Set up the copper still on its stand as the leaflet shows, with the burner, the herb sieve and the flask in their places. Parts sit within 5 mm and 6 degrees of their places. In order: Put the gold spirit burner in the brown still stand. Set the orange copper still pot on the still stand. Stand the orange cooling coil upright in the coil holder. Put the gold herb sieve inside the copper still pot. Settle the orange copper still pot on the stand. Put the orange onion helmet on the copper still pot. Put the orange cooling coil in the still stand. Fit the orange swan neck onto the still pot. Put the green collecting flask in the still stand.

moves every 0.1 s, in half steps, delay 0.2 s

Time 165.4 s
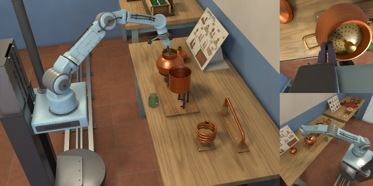C538 R529748662526596500519495402004e443680629

R499498498
hold
R500504500500500500512
hold
hold
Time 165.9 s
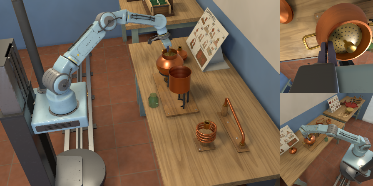C538 R529748662526596501519496402005e443680629

R499502498
hold
R500498503
R500494506
R500476506
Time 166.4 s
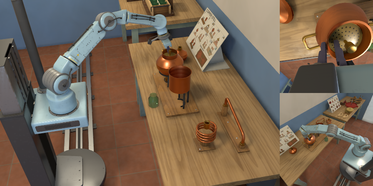C538 R529749662526596501519496402018e443680629

R498458501
R500450500
R500456500
R500474500
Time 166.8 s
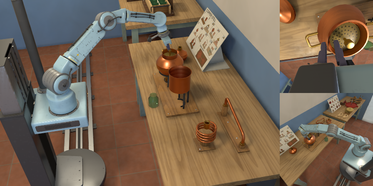C538 R528742663526596501519496402018e442678628

hold
hold
hold
hold
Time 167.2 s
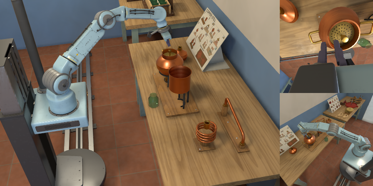C538 R529738663526596501519495402018e442677627

hold
B500502500
B500510500
B500521500
B500532500
B500542501
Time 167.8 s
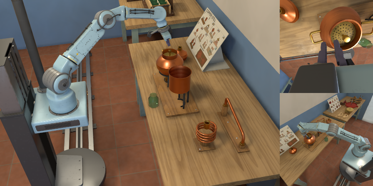C538 R528738666526596501519496402018e441677632

B500550501
B500556501
B500560500
B500562500
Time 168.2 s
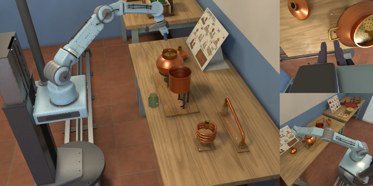C538 R524738688526596501519496402018e438677653

B500563501
B500563501
B500561501
B501556500
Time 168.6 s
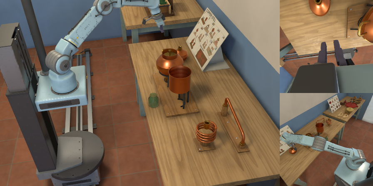C538 R520738715526596501519495402018e433677680

B501549500
B500541501
B500531501
B500521500
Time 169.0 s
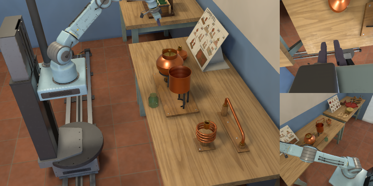C538 R516738737526596501519495402018e430677702

B500510500
hold
hold
hold
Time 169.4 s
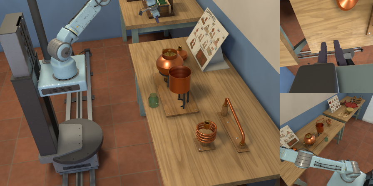C538 R515738743526596501519495402018e429677708

hold
R518506490500498497504
R537516479503494495510
R554534468505490491500
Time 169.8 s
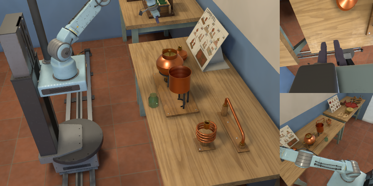C538 R517738742527596501520495402019e430678707

R563546463508488488507
R569556461507488486500
R569562461507488486508
R567566462507488486500
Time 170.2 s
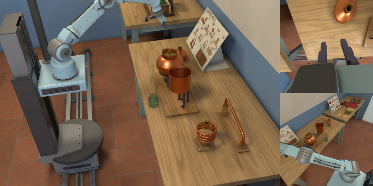C538 R530747735534594508527498404035e438682701

R566564460507488486507
R563562463507488486500
R558558467508488488503
R546548474507492489500
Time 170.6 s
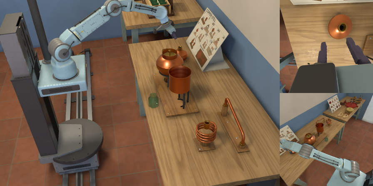C538 R544761727542589515536499407048e448692694

R533532483504494492500
R516516491
hold
hold
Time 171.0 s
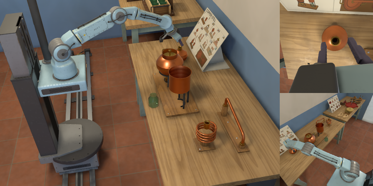C538 R551769722546587520541500409051e454699689

hold
hold
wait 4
R500516497
R502534496
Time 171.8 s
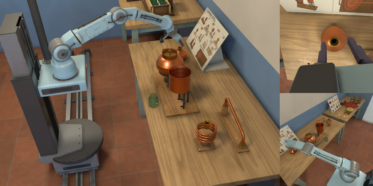C538 R551769722546587520541500409051e454699689

R502544496503500500500
R502538496
R502528493
R503520495
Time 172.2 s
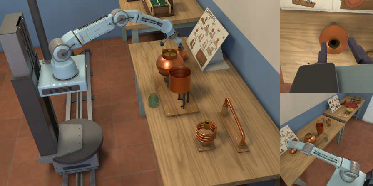C538 R552777721546586521541501409051e455703688

R502508496
hold
hold
R500500500500500500469
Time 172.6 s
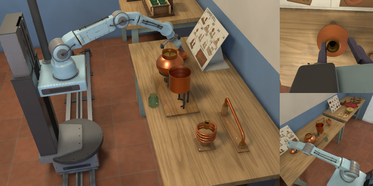C538 R552779721546586521541501409051e456705687

hold
hold
hold
hold
hold
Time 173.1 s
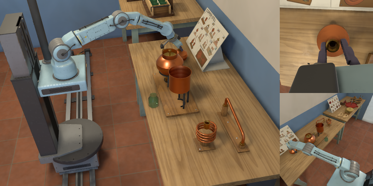C538 R552779721546586521541501409030e456705687

hold
hold
R500478500
R499454496
R496426483500502500500
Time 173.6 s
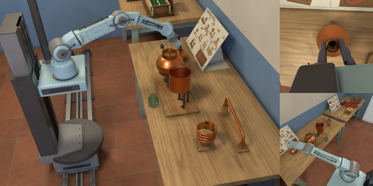C538 R552779721546586521541501409029e456704687

R491412471500504500500
R487406459499506498500
R483408452499508498500
R483408446500508500500
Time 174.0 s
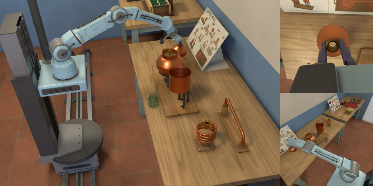C538 R551763716546586520539501408029e452690684

R483408446500508500500
R483410446500508500500
R483412449500506500500
R484412443500506500500e468446480
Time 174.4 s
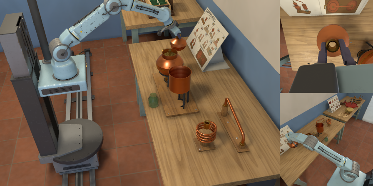C538 R547744705548586517533501406029e445674679

R481414440500508500500e466450481
R479420437500508500500e467450473
R478428427499508498500e466450466
R476442418499508498500
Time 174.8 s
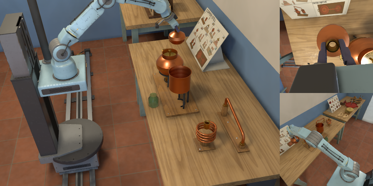C538 R543725692548586515528501404029e438662674

R471452409500510500500
R470468408500508500500
R469482404500508500500
R468498406500508500500
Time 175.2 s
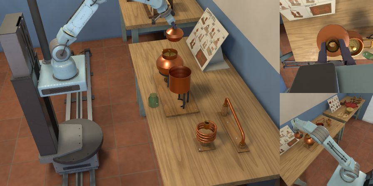C538 R537713674550586511521501402029e431653665

R471508415498506501500
R481520443498504501500
R491530474500502500500
R496522493
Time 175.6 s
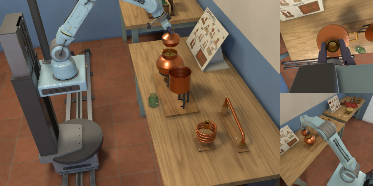C538 R531714655550586509516501401029e427648657

hold
hold
hold
R500510500499502498500
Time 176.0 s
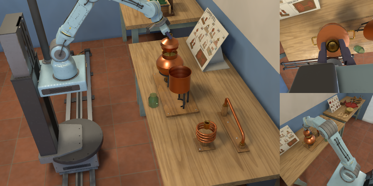C538 R530718653550586509516501401029e427648656

R501522502
R501530502
R500530500
R499524498
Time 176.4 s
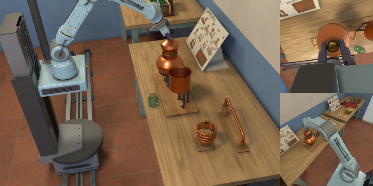C538 R531722654550586508515500401029e428649656

R498516501
R498512501
R500510500
R500506500
